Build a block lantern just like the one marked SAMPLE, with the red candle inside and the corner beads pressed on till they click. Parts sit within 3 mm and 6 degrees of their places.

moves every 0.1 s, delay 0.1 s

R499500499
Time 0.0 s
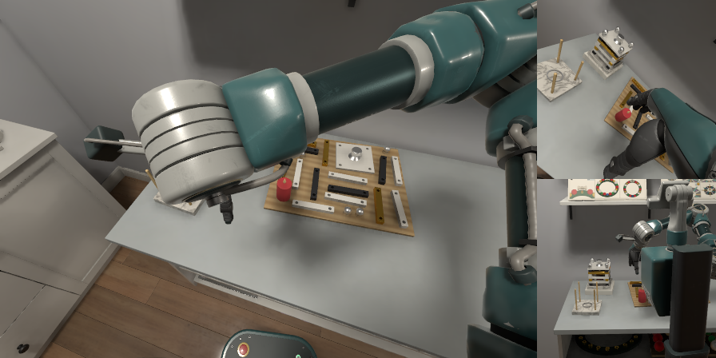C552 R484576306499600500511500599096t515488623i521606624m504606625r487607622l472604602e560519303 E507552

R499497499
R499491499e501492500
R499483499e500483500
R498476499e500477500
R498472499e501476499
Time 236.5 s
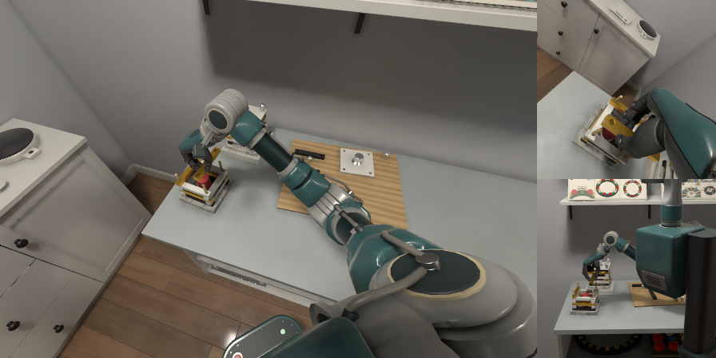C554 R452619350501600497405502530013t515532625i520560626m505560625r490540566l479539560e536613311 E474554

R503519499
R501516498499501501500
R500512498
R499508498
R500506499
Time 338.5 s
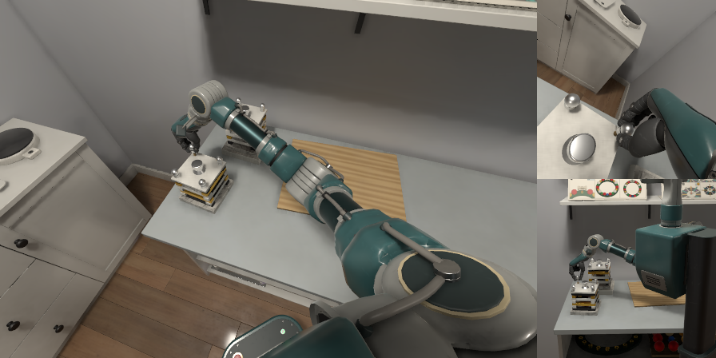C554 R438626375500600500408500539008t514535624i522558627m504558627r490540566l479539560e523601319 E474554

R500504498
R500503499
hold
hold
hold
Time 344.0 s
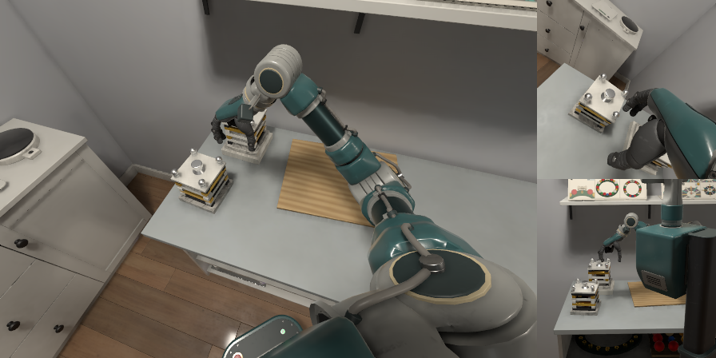C554 R478598353500600499408500539071t515503625i524589625m506589626r490540566l479539560e558601316 E474554

done
